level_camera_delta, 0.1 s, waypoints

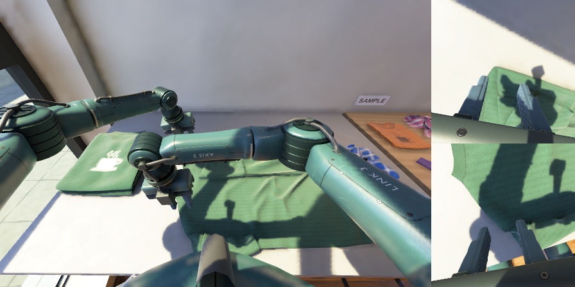R -95 431 235, 19 98 0, 98 -19 0, 36. L -115 429 513, 20 96 21, 98 -20 1, 40. Base. Head 0 41. Camera 1336, 0 66 75, 100 0 0

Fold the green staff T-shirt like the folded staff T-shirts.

R500530501500500509500 L507530498500500499500 B500501500 E500504
